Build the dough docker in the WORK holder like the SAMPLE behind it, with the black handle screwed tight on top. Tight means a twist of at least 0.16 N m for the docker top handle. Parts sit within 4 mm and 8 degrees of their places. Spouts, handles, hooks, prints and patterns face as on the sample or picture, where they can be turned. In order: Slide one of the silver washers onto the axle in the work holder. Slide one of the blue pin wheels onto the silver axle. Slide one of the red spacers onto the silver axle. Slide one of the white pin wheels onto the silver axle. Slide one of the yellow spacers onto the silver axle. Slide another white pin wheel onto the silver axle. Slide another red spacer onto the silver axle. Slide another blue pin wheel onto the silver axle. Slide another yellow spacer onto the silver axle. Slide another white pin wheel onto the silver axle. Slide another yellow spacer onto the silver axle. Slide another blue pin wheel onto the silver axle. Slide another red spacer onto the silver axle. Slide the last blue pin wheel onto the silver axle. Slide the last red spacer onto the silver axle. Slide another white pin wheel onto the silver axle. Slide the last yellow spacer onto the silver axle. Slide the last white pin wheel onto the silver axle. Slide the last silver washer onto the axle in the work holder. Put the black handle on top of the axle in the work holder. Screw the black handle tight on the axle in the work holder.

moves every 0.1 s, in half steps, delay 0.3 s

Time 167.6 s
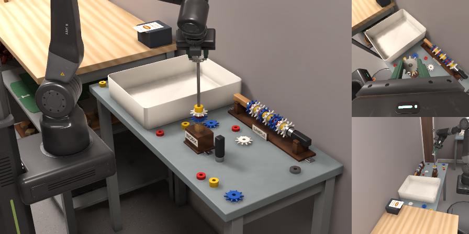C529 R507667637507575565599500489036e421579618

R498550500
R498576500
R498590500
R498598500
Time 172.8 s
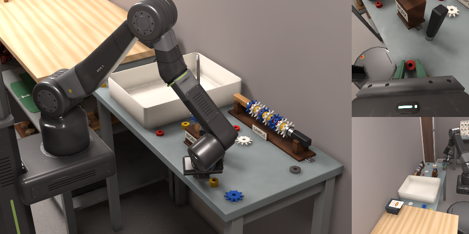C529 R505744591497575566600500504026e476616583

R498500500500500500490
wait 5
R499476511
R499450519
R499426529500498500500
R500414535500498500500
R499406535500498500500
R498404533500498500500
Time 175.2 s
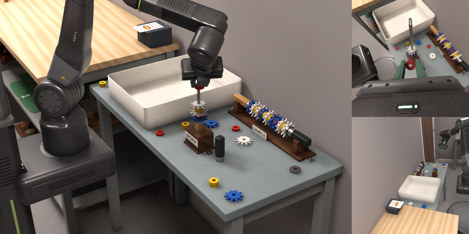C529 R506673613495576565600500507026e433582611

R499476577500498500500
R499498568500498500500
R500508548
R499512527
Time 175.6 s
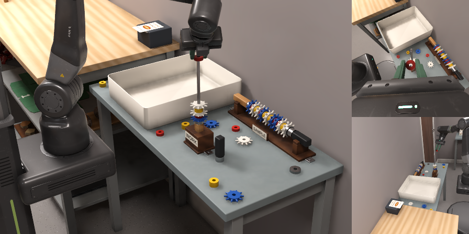C529 R506660630494576565600500509026e426580616

R499510513
R497506505
R498502500500498500500
R498500500
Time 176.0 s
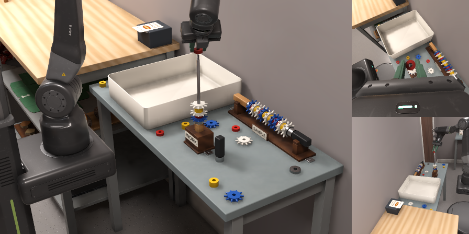C529 R507662637494576565600500509026e426580618

hold
hold
R498500500
R498502500
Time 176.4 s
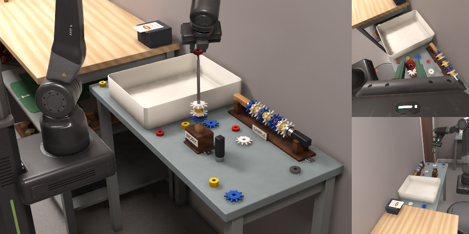C529 R506662637493575565599500510026e426580618

R498504500
R498506500
R498508500
R498510500
R498510500
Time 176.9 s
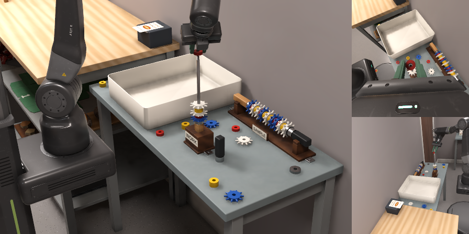C529 R506663637493575565599500510026e427580618

R498508500
R498508500
R498508500
R498510500
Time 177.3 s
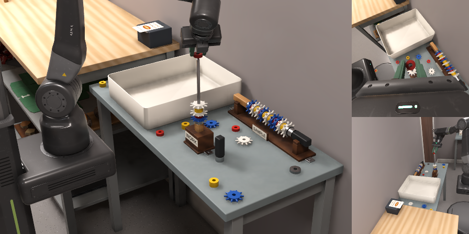C529 R506665637493575565599500510026e428580618

R498510500
R499506502
hold
hold
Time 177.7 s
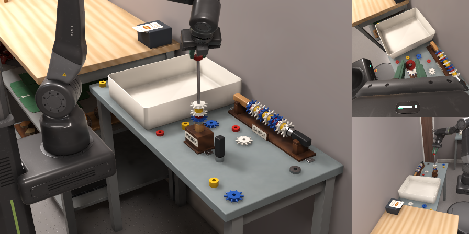C529 R506668637493575565599500510026e429581618

hold
R498522500
R498548500
R500572500
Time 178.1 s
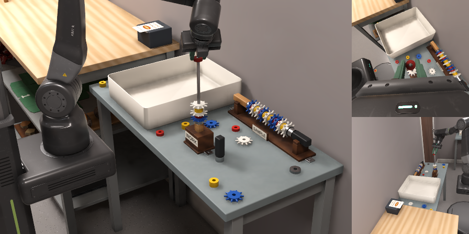C529 R506669637494576565599500510026e429581618

R498586500
R498592500
R498592500
R498580500
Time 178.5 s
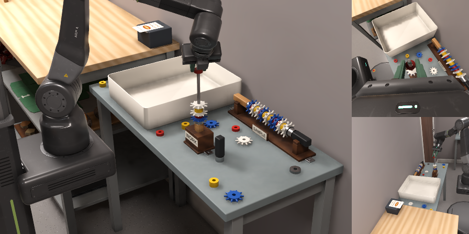C529 R506685637493575565599500510026e437583617

R498564500
R498542500
R498526500
R498514500
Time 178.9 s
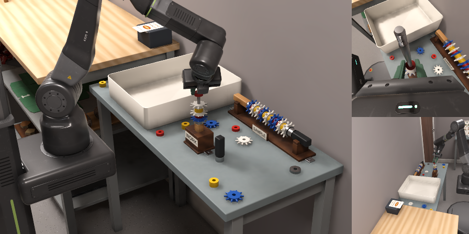C529 R506701637493575565599500510026e448588616

R498506500500500500516
hold
hold
R498500500
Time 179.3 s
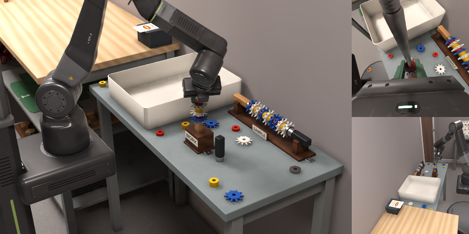C529 R506705637493575565599500510026e451589616

hold
hold
hold
R498498500
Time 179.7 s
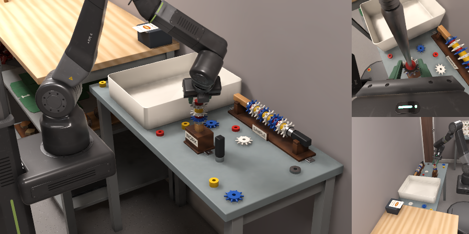C529 R506705637493575565599500510042e451589616

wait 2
R502496477500500500530
R508496451
R517508428500496500500
R522522416500494500500
R525532411500494500500
R523536412500494498500
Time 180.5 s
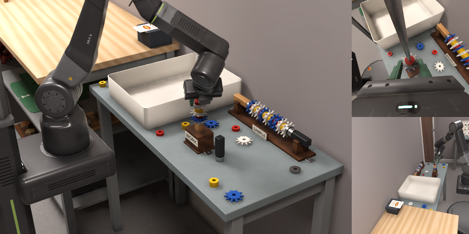C529 R509705627492575565599500511042e454591611

R522542416500494498500
R522546416498494500500
R525546418498494500500
R525544418500496500500
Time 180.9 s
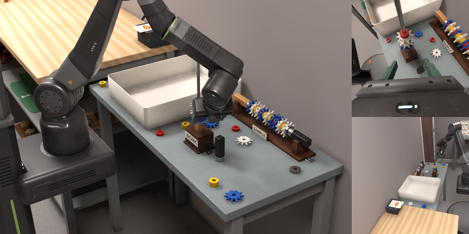C529 R514714608490575565599500516072e465600600

R525546418500496500500
R525546418500494498500
R525546419500494498500
R524546422498496500500
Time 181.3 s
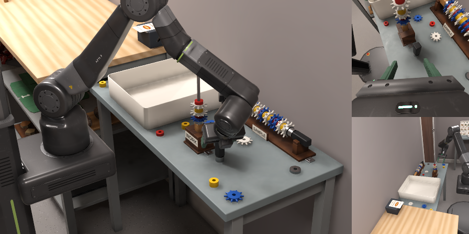C529 R519723591487575565598500519072e475612588

R520542431498496500500
R517536446500496500500
R511526462
R505518478
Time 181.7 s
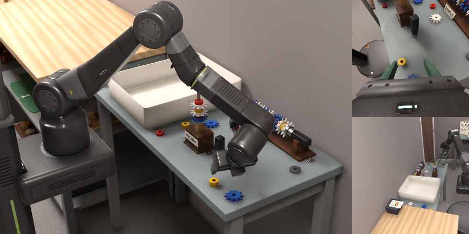C529 R525734572484575564597500524072e482626578

R501510489
R501504496
hold
hold
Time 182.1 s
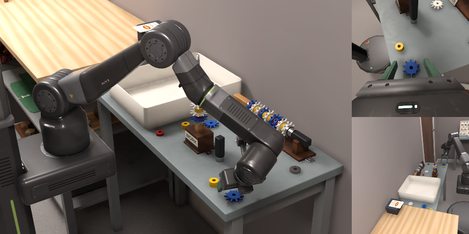C529 R527739566483575564597500525072e484632574

R497498503500498498500
hold
R498498500500500500500
R498502500
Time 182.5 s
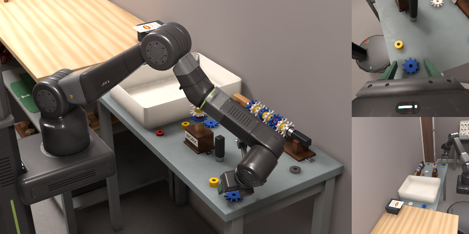C529 R527739565483575564597500525072e484632574

R499512502
R497520503500498500500
R497518503
R498510500
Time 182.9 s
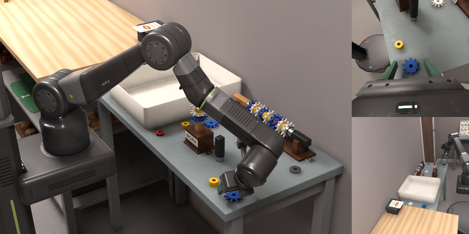C529 R527740566483575564597500525072e484633574

R498504500
hold
hold
R498498500500500500460
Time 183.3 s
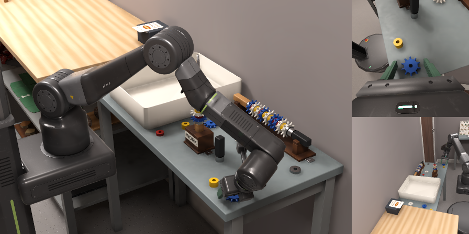C529 R527743566483575564597500526072e485635573

R498498500500500500460
R498498500500500500460
hold
hold
R498498500500500500472
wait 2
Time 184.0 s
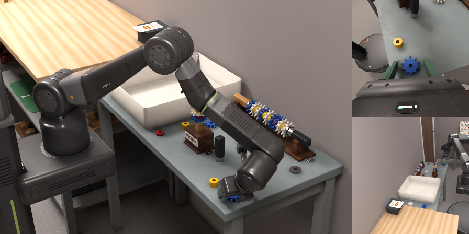C529 R527743566483575564597500526038e485635573

hold
R499500502498500499493
R499500502498500499504
R498500500500500500500
R498500500
